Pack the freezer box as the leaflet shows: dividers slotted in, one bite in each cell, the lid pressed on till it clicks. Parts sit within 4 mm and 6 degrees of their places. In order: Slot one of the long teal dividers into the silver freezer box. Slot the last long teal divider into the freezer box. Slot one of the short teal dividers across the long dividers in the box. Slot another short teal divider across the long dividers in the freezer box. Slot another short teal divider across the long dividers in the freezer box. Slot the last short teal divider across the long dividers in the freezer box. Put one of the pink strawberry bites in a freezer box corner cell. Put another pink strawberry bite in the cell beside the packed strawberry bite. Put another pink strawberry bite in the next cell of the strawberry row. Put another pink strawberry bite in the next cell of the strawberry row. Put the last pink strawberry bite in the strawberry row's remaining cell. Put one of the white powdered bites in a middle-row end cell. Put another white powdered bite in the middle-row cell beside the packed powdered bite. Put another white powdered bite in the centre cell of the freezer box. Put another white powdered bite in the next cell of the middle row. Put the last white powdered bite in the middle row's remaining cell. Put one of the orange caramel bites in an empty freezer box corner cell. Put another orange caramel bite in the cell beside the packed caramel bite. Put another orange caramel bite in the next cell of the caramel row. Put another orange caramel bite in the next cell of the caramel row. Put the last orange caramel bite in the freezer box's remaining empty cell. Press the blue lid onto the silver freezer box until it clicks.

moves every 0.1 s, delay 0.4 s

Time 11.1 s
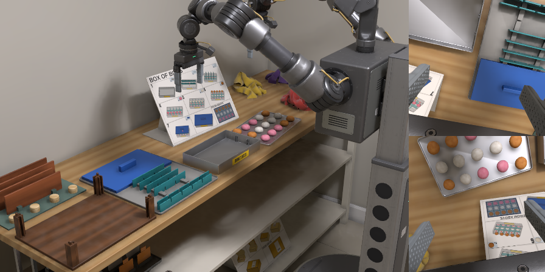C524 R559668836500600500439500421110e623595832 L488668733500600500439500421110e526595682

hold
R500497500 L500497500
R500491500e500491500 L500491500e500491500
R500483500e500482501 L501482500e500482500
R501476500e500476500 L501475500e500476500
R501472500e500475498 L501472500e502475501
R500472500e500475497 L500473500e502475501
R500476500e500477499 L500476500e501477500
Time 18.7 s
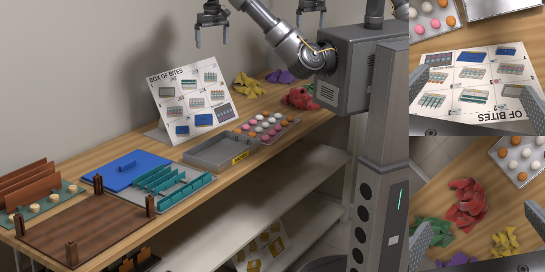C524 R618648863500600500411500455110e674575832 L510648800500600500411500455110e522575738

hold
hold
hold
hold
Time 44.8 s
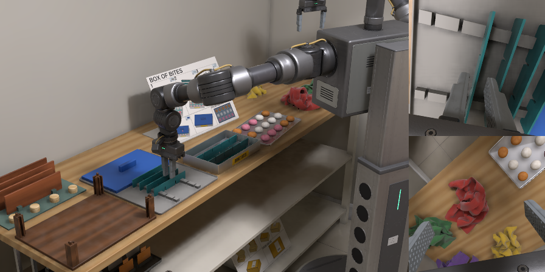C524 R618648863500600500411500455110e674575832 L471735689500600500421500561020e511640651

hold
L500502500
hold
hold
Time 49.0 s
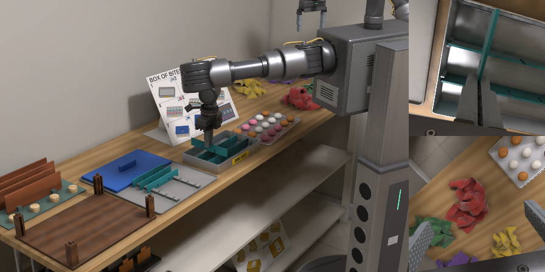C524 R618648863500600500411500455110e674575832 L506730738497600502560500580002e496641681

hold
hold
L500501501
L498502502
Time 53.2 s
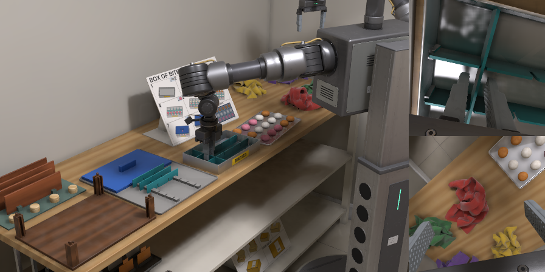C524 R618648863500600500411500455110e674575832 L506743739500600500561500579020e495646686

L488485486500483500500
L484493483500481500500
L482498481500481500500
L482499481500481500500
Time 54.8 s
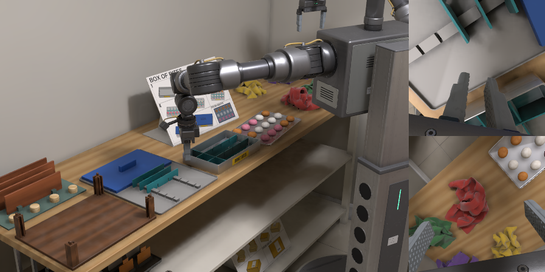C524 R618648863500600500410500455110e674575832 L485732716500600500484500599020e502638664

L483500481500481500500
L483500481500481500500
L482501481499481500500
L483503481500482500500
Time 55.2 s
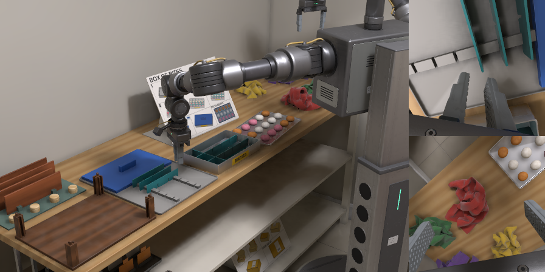C524 R618648863500600500411500455110e674575832 L477732709500600500457500591020e504637661

L483505482500484500500
L485508484500487500500
L489508489500492501500
L495505495
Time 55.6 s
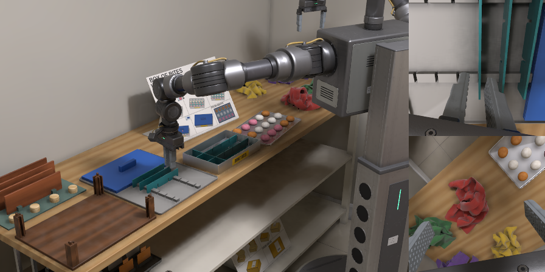C524 R618648863500600500411500455110e674575832 L470732701500600500434500576020e505636659

hold
hold
hold
hold
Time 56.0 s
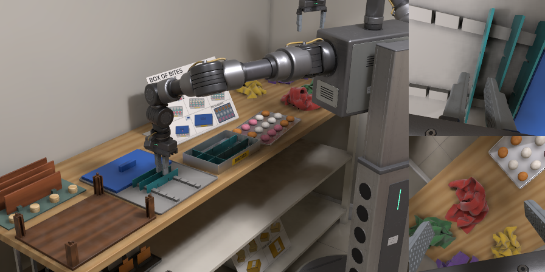C524 R618648863500600500411500455110e674575832 L464735694500600500421500562020e505636659

L500508500
L501516500
L501518500
L500514500500499500500
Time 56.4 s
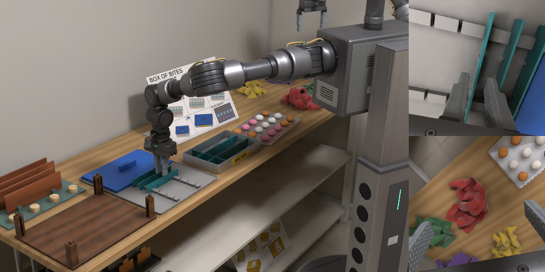C524 R618648863500600500411500455110e674575832 L464735694500600500421499562020e505636659

L500508500
hold
hold
hold
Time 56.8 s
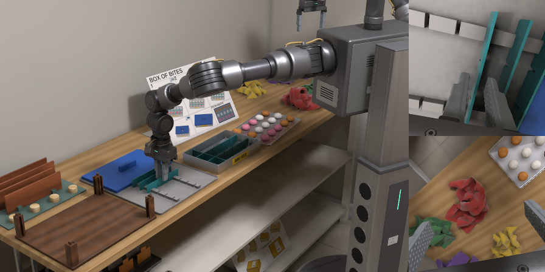C524 R618648863500600500411500455110e674575832 L464741694500600500421500561020e504637661

hold
L500500500500500500480
hold
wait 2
L501497500
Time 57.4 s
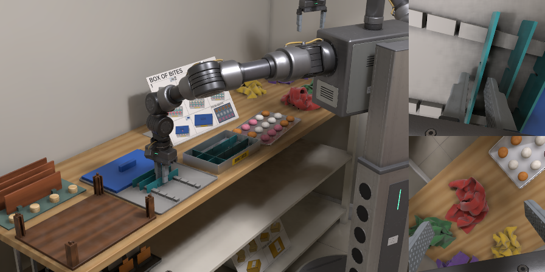C524 R618648863500600500411500455110e674575832 L464742694500600500421500561020e503638662

L501484500
L501470501500501500500
L507466508500506500500
L514471514499511500500e504499494
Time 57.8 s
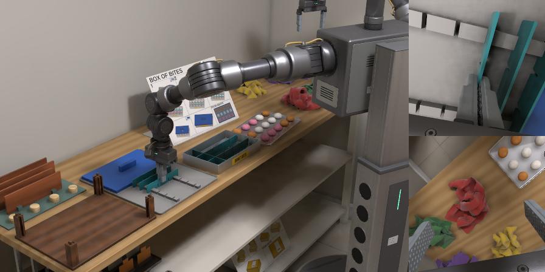C524 R618648863500600500411500455110e674575832 L464743694500600500421500561002e503638662

L518480520499516500500
L520488523499519500500
L521494523499520500500
L522497523500519500500
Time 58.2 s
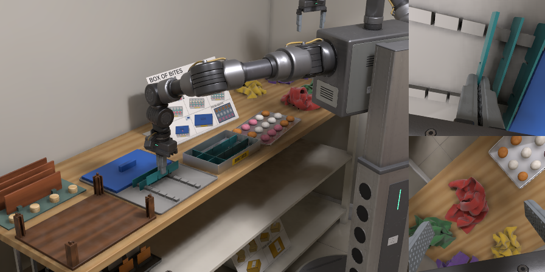C524 R618648863500600500411500455110e674575832 L465733695500600500423499563002e506636659

L522498524500519500500
L522499524500519500500
L522500524500519500500
L522500523500519500500
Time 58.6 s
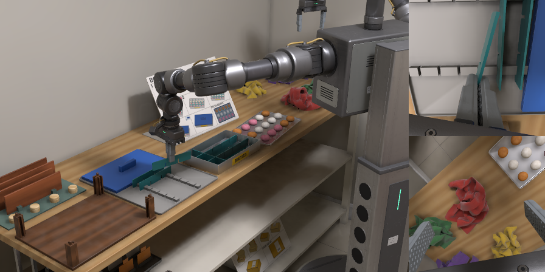C524 R618648863500600500411500455110e674575832 L473727704499600499441500581002e506636658

L522500524500520500500
L522500524500520500500
L521500524500519500500
L521500524500519500500
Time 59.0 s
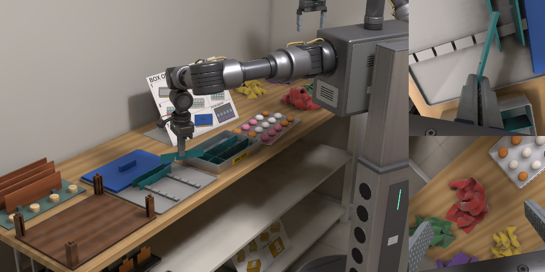C524 R618648863500600500411500455110e674575832 L482726714498600499465500594002e504636662

L522500524500519500500
L522500524500520500500
L522499523500519500500
L522499523500519500500
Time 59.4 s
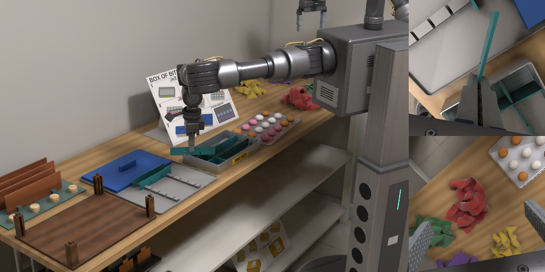C524 R618648863500600500411500455110e674575832 L490726724497600500493500600002e501638668

L522500524500519500500
L521502524500519500500e492504528
L522503524501520501500e493502529
L521505524501519501500e494504528
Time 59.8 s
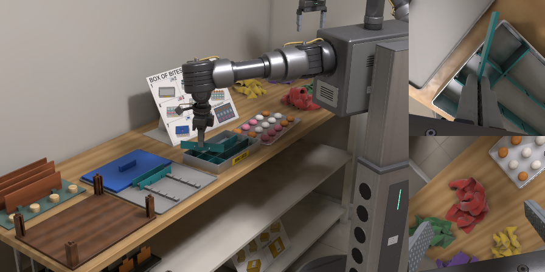C524 R618648863500600500411500455110e674575832 L499726734497600500521500598002e497640676

L519509520500515500500
L515512515500510500500
L508508509501505500500
L503503503
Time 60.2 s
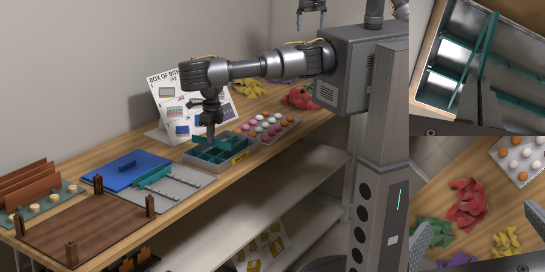C524 R618648863500600500411500455110e674575832 L508727744497600502547500588002e494642688

hold
L500500499500500500500
hold
L499500501
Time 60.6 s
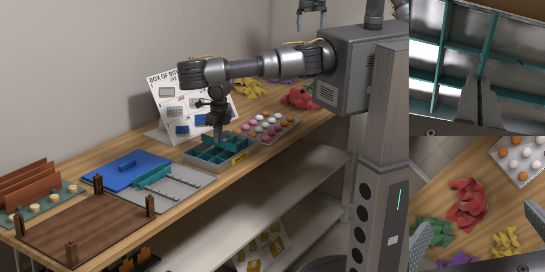C524 R618648863500600500411500455110e674575832 L514731750497600502561500579002e493645697

L498502502
L498503502500500501500
L499504501
L501504500
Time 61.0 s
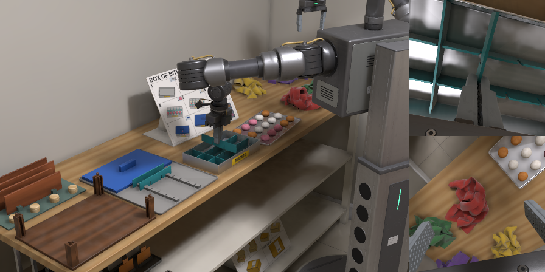C524 R618648863500600500411500455110e674575832 L514731750497600503561500579002e493645696

L502504498
L503504498
L502505499499500498500
L500505500498500497500
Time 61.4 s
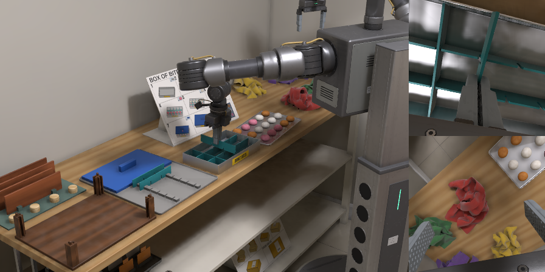C524 R618648863500600500411500455110e674575832 L514732751496600503561500579002e493645697

L499505501498500497500
L499505501498500498500
L500505500
L500505500
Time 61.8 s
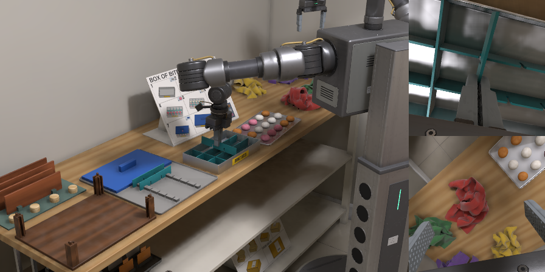C524 R618648863500600500411500455110e674575832 L514734750497600502561500579002e493646697

L500505500
L500505500e499497501
L500505500e499497501
L500505500e500502500
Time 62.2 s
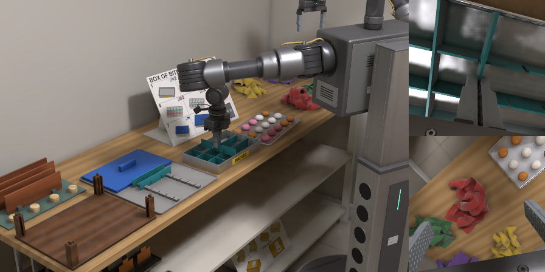C524 R618648863500600500411500455110e674575832 L514736751500600499561500579002e493647699

L501505500e500503500
L500505500
L500505500
L500505500
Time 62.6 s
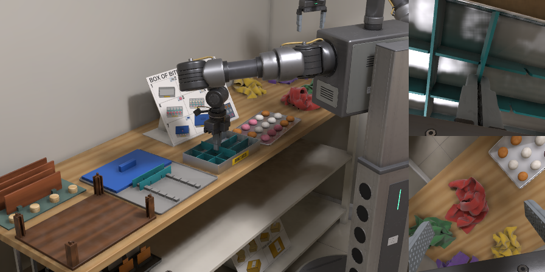C524 R618648863500600500411500455110e674575832 L514739751500600500561500579002e492647700

L500505500
L500505500
hold
hold
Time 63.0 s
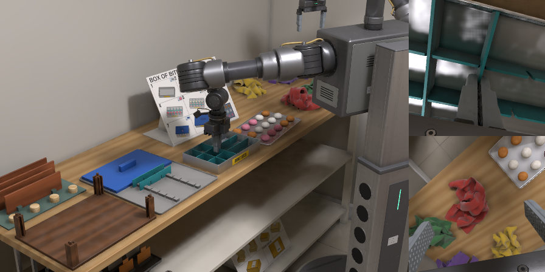C524 R618648863500600500411500455110e674575832 L514741751500600499561500579002e493648700

hold
L500501500500500500518
hold
hold
